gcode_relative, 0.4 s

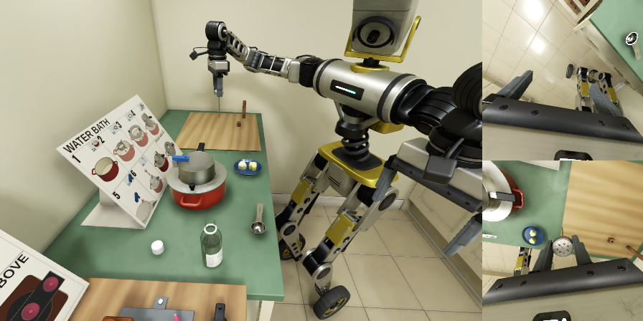R 375 -374 276, -1 0 -100, -6 -100 0, 36. L 300 355 260, 0 0 -100, 0 -100 0, 110. Base. Camera 673 460 530, -37 -75 -55, -91 42 3

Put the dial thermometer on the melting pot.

T1 G91 G1 X61.9 Y70.4 Z0.0 A0.2 B0.0 C-6.6 S26.4
